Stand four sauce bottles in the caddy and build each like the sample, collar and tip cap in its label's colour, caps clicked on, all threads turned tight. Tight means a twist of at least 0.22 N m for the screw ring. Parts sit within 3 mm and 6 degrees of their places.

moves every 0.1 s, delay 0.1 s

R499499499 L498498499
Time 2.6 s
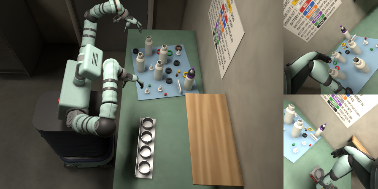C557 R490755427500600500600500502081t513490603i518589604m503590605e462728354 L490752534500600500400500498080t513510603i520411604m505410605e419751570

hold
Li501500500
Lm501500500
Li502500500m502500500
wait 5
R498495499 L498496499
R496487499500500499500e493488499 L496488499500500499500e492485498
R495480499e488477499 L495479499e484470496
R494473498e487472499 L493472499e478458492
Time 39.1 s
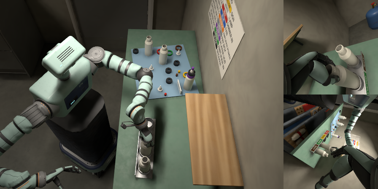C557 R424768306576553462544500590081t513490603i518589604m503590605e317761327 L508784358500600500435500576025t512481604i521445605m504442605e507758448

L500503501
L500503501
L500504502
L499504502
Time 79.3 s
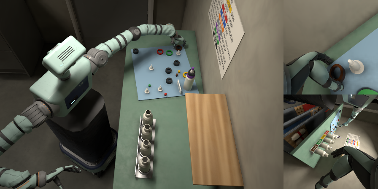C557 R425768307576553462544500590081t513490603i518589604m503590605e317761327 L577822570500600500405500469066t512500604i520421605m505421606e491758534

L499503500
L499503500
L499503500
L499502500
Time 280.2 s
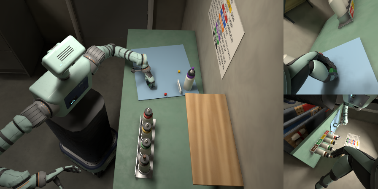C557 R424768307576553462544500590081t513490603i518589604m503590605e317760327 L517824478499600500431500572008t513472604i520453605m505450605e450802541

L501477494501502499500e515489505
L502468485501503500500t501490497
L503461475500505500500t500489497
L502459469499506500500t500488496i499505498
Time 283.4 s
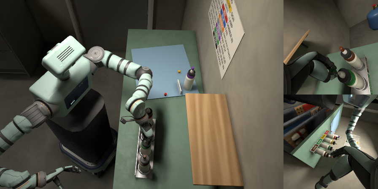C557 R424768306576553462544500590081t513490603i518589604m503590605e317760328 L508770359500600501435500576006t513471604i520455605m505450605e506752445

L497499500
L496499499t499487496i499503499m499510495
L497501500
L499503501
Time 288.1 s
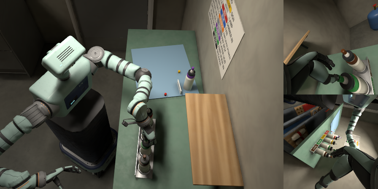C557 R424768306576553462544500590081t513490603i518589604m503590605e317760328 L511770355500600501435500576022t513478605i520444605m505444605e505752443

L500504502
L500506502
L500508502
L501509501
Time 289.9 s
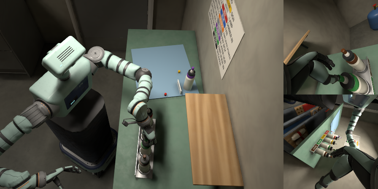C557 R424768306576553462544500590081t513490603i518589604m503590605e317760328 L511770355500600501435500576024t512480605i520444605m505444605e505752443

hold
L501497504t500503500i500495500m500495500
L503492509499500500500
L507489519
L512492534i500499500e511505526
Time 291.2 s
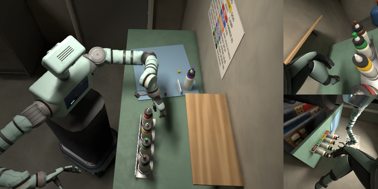C557 R424768307576553462544500590081t513490603i518589604m503590605e317760328 L526771400500600499434501575031t512482605i520439605m505439605e513759488

L515512552500498501500e488508550
L514514552e485508548
L514515552501499500500e482506546
L515516551501498500500
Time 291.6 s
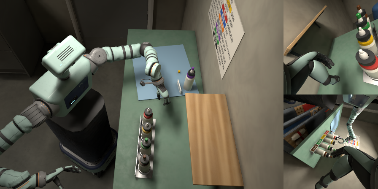C557 R424768307576553462544500590081t513490603i518589604m503590605e317760327 L533778422500600499432501573031t512482605i520439605m505439605e507762511

L515516550
L515517549501498500500
L515518549501498500500e474502534
L515518549501498500500e475504529
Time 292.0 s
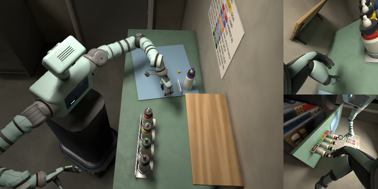C557 R424768307576553462544500590081t513490603i518589604m503590605e317760327 L541787447500600499430501571031t512482605i520439605m505439605e495762529

L516519549501497500500e476505525
L517519548500497500500e478508520
L518519547500497500500e481512515
L518519547501497500500e484515511
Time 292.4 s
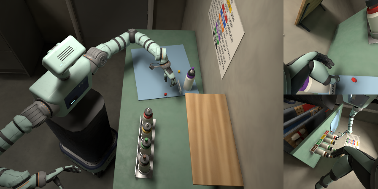C557 R424768307576553462544500590081t513490603i518589604m503590605e317760327 L548794465500600499428501569031t512482605i520439605m505439605e485766539

L519519547501497500500e486517508
L520519547501497500500
L521519546501497500500
L522519545501497500500
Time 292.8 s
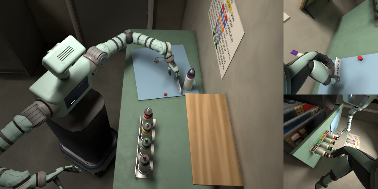C557 R424768307576553462544500590081t513490603i518589604m503590605e317760327 L557803486500600499425501566031t512482605i520439605m505439605e480772541

L523518544501497500500
L523517541500496500500
L520515535
L515513524501498500500
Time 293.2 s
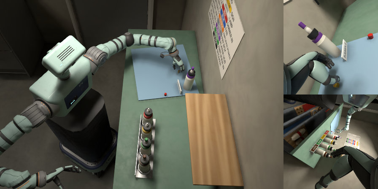C557 R425768307576553462544500590081t513490603i518589604m503590605e317760327 L568811505500600499422500562031t512482605i520439605m505439605e482777539

L509509513501498500500
L503503505
hold
hold
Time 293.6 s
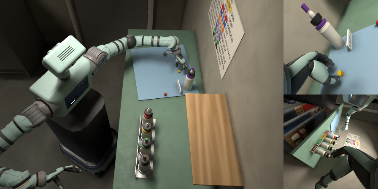C557 R425768307576553462544500590081t513490603i518589604m503590605e317760327 L572814510499600499421500561031t512482605i520439605m505439605e483778537

hold
hold
hold
L499499499
hold
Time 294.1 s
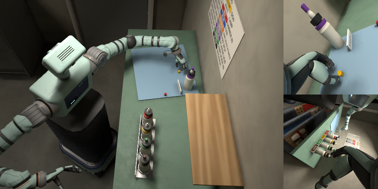C557 R425768307576553462544500590081t513490603i518589604m503590605e317760327 L571814510499600500421500561031t512482605i520439605m505439605e483778537

hold
L500504500
L500511499500500499500
L500515499
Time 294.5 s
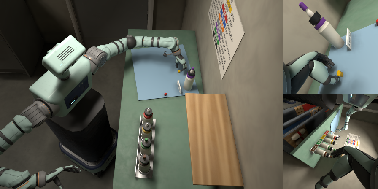C557 R424768307576553462544500590081t513490603i518589604m503590605e317760327 L572817510500600499421500561031t512482605i520439605m505439605e483779536

L500516500
L499514500501500500500
L499509500
hold
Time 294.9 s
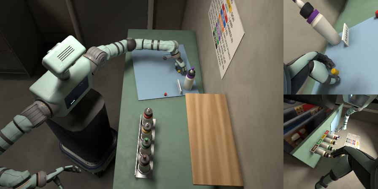C557 R425768307576553462544500590081t513490603i518589604m503590605e317760327 L572824509500600500421500561031t512482605i520439605m505439605e483783535

L499500500
hold
hold
Lt500495500i500502500m500503500
Lt500493500i500504500m500505500
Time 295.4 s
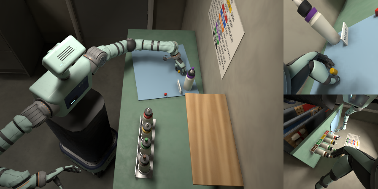C557 R425768307576553462544500590081t513490603i518589604m503590605e317760327 L572824509500600500421500561029t512481605i520439605m505439605e483783535

Li500504500m500505500
Lt500494500i500504500m500505500
L499498501t500495500i500504500m500505500
Lt500494500i500504500m500505500
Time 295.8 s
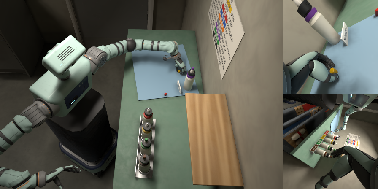C557 R425768307576553462544500590081t513490603i518589604m503590605e317760327 L572824509500600500421500561016t513474605i520444605m505446605e483783535

Lt500494500i500504500m500505500
Lt500494500i500505500m500505500
Lt500499499i500505500m500500499
Lt500494498i500501500m500503499
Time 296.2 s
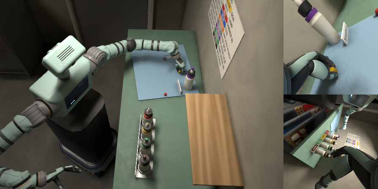C557 R424768307576553462544500590081t513490603i518589604m503590605e317760327 L572824510500600500421500561010t513471606i520448606m505449606e483783535

Lt501487495i499503498m500505497
Lt502484494i499504498m499507497
Lt501488496m499506498
L499498500i499506498
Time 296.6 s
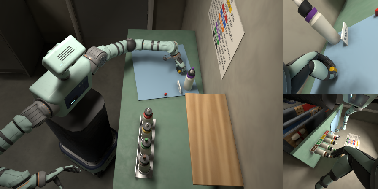C557 R425768307576553462544500590081t513490603i518589604m503590605e317760327 L572824510500600500421500561008t513469604i520447605m505449605e483783535

L499496499m500506498
L496489497500501500500
L493481492499502500500
L486474482499504500500
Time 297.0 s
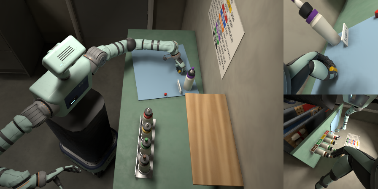C557 R425768307576553462544500590081t513490603i518589604m503590605e317760327 L571821508500600500421500562008t513469604i520447605m505449605e482781536

L480470472500505500500e494490509
L478470465500506500500t501487496i499507498m500506497
L478470462500506500500t501486495m500507497
L479471461499505501500t501485495i498508498
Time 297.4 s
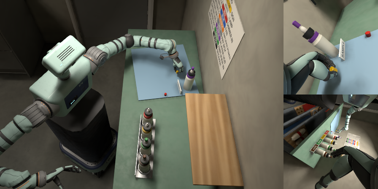C557 R424768307576553462545500590081t513490603i518589604m503590605e317760327 L563809495501600500426500568008t513469604i520448605m505450605e480775540

L480472460499505501500
L481473458499505500500
L481474457499504500500
L481475457499503501500
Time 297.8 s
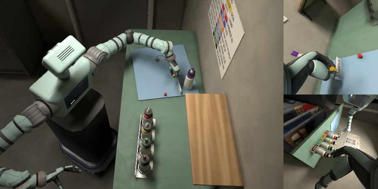C557 R425768307576553462545500590081t513490603i518589604m503590605e317760327 L554797477501600500431500573007t513469605i520447606m505450605e484767539

L482476456499503501500e517487487
L483476456499503500500
L483477455
L483479455499501500500
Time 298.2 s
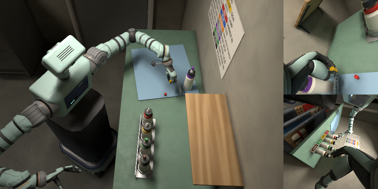C557 R424768307576553462545500590081t513490603i518589604m503590605e317760327 L546788458500600500434500575007t513469605i520447606m505450605e492760533

L483480454499501500500
L482480453499501500500t500486495i499509497e525502469
L481481454e525503464
L481483454
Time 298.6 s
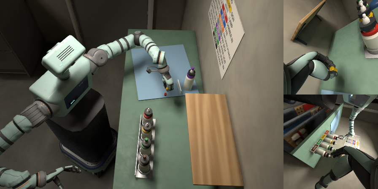C557 R425768307576553462545500590081t513490603i518589604m503590605e317760327 L538779435500600501435500576007t513469605i520448605m505450605e502760519

L481483454
L480484454499499500500
L479486454
L478488455499498500500
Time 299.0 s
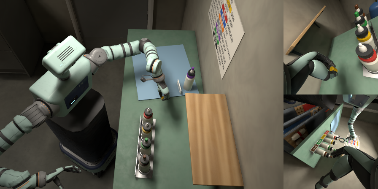C557 R424768307576553462545500590081t513490603i518589604m503590605e317760327 L530773416500600500434500575007t513469605i520448605m505450605e511757500

L477488455499498500500e511494452
L476489456499497500500e507493451
L475491457499497500500e503490452
L474493459499497500500e500489455
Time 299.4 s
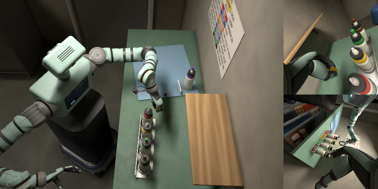C557 R424768306576553462545500590081t513490603i518589604m503590605e317760328 L520769396500600500431500572007t513469605i520448605m505450605e514752479

L475496464499497500500e498492459
L482501476499497499500
L490504488
L495503496
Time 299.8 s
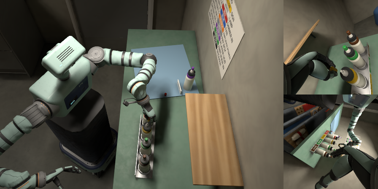C557 R424768306576553462545500590081t513490603i518589604m503590605e317760327 L511769382501600500428500569007t513469605i520448605m505450605e513750466

Lt498491497i499506498m500505498
hold
hold
hold
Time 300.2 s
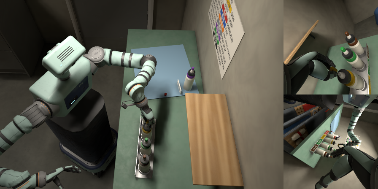C557 R424768307576553462544500590081t513490603i518589604m503590605e317760328 L510770381501600500428501569008t512469605i520448605m505449605e513750466

hold
L500498503t501489496
hold
L500499503
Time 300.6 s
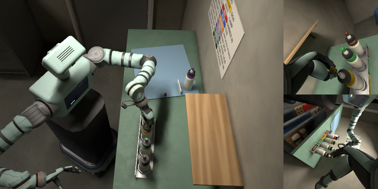C557 R424768306576553462544500590081t513490603i518589604m503590605e317760328 L510769381501600499428501569008t512469605i520448605m505449605e513750466

hold
Lt501488496
hold
hold
L498499502
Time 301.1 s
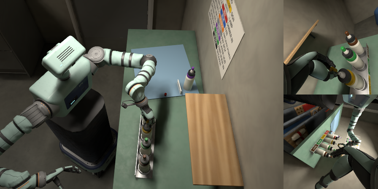C557 R424768306576553462544500590081t513490603i518589604m503590605e317760328 L510770382501600499428501569008t512469605i520448605m505449605e513750466

L497500503
L498502503
L499504502
L499504501
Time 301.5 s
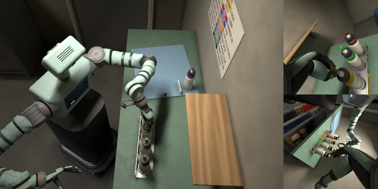C557 R424768306576553462544500590081t513490603i518589604m503590605e317760328 L509771382501600500428501569008t512469605i520448605m505449605e513751467

L499504501
L500504501
L500504502
L499504502
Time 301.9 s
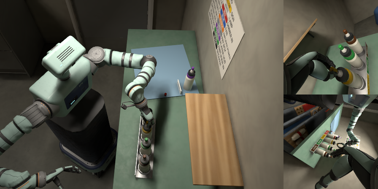C557 R424768306576553462544500590081t513490603i518589604m503590605e317760328 L509774382501600500428501569008t512469605i520448605m505449605e513752467

L499503502
L500502501
Lt502488497i498506498
hold
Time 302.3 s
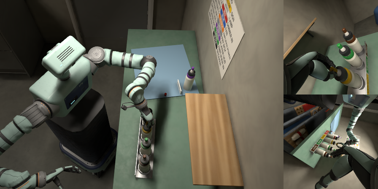C557 R424768306576553462544500590081t513490603i518589604m503590605e317760328 L509775382501600499428501569008t512469605i520448605m505449605e513753467

hold
hold
Lt501491497i500505498m500504498
Lt500497499i500502499m500501499
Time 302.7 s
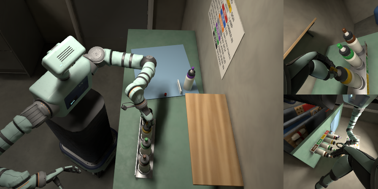C557 R424768306576553462544500590081t513490603i518589604m503590605e317760328 L509775382501600499428501569008t513470605i520448605m505450605e513753467

Lt500501500i500499500m500499500
Lt500501500m500499500
Lt500502500i499498500m500498500
Lt500502500i500498500m500497500
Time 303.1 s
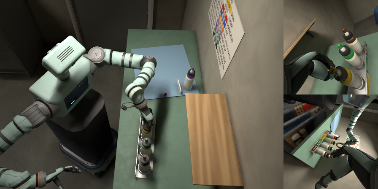C557 R424768306576553462544500590081t513490603i518589604m503590605e317760328 L509775382501600500428501569012t512472605i519446605m505448605e513753467

Lt500507499i500494500m500494500
Lt500507499
Lt500505499i500497500m500498500
Li500501500
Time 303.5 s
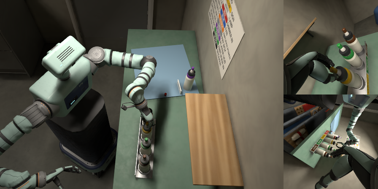C557 R424768306576553462544500590081t513490603i518589604m503590605e317760328 L509775382501600500428501569023t512478604i519441605m505443605e513753467

Li501503500
hold
L500497502
L499492502
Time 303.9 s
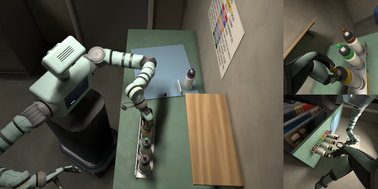C557 R424768306576553462544500590081t513490603i518589604m503590605e317760328 L509775382501600500428501569022t512478604i520444605m505443605e513753467

L500487501
L503487498
L506490495
L508494493
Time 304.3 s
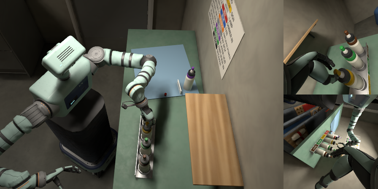C557 R424768306576553462545500590081t513490603i518589604m503590605e317760328 L511770380500600500428501569022t512478604i520444605m505443605e513750465

L508498493
L504499497500500500500
hold
L500498502
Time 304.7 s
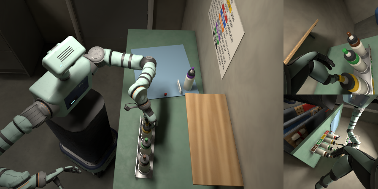C557 R424768306576553462544500590081t513490603i518589604m503590605e317760328 L513770378500600500428500569022t512478604i520444605m505443605e513750464

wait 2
L500501502
L499503502
L499504502
L500506502
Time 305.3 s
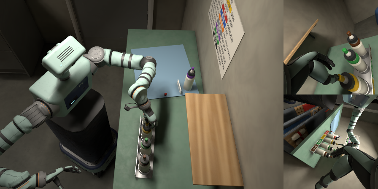C557 R424768306576553462544500590081t513490603i518589604m503590605e317760328 L513771378500600500428500569022t512478604i520444605m505443605e513751464

L500508501
L501510501t500501501
L501510501
L502511501t501502502
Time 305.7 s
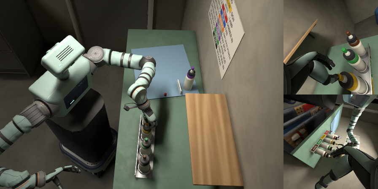C557 R424768307576553462544500590081t513490603i518589604m503590605e317760327 L512771379500600500428500569020t512477603i520444605m505443605e513751464

L502511500
hold
Lt501504502
hold
L502510500
L502508501t501504501e500509500
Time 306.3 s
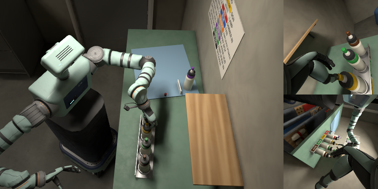C557 R424768307576553462544500590081t513490603i518589604m503590605e317760327 L512771379500600500428500569020t512476604i520444605m505443605e513751464

L501505501t501504501
L501503501t501504501
L500500501t501504501
L499499501
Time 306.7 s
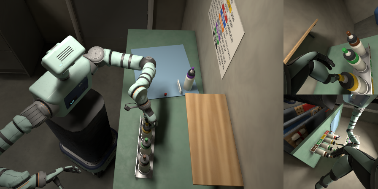C557 R424768306576553462544500590081t513490603i518589604m503590605e317760327 L513771378500600500428499569022t513479605i520444605m505443605e513752463

hold
Lt500501500
hold
hold
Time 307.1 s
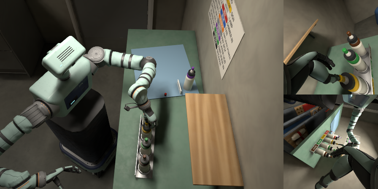C557 R424768306576553462545500590081t513490603i518589604m503590605e317760327 L513770378500600500428500569024t513480605i520444605m505443605e513751463

L502494507499499500500t500504499i500496500m500497500
L506490514499498500500t500506499i500495500m500496500
L512492527500497500500t500503499m500496500
L519497540500496500500
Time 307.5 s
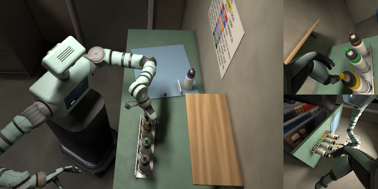C557 R424768306576553462544500590081t513490603i518589604m503590605e317760328 L515768382500600499426501568030t513483604i520440605m505440605e514750470

L522502547500496500500t500499500
L524506548500497500500e499510545
L524512547500497500500e496514545
L523519546501497500500e492515545
